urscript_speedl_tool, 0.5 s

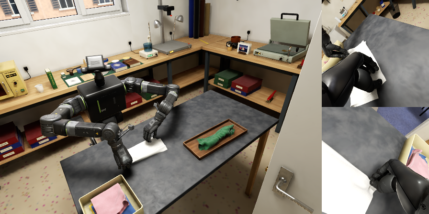R -240 792 696, -13 94 31, 56 33 -76, 0, tips 19 44 124, 23 54 127, 8 49 126, -12 47 121, -27 49 109. L -124 806 905, -2 100 -3, 89 3 46, 25, tips 15 -27 124, 21 -67 125, 4 -66 126, -13 -66 121, -28 -69 109. Base. Camera 823, -4 54 84, 100 8 0

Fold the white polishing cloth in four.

speedl(in_tool([0.000, 0.000, 0.000, 0.00, 0.00, 0.00]), a=5) # right
rq_move(255) # right
set_thumb([0.000, 0.000, 0.000]) # right
set_index([0.000, 0.000, 0.000]) # right
set_middle([0.000, 0.000, 0.000]) # right
set_ring([0.000, 0.000, 0.000]) # right
set_little([0.000, 0.000, 0.000]) # right
speedl(in_tool([0.000, -0.001, 0.007, 0.00, 0.00, 0.00]), a=5) # left
rq_move(204) # left
set_thumb([0.000, -0.011, 0.000]) # left
set_index([0.000, 0.008, 0.000]) # left
set_middle([0.000, 0.010, 0.000]) # left
set_ring([0.000, 0.008, 0.000]) # left
set_little([0.000, 0.010, 0.000]) # left
set_base([0.000, 0.000, 0.000])
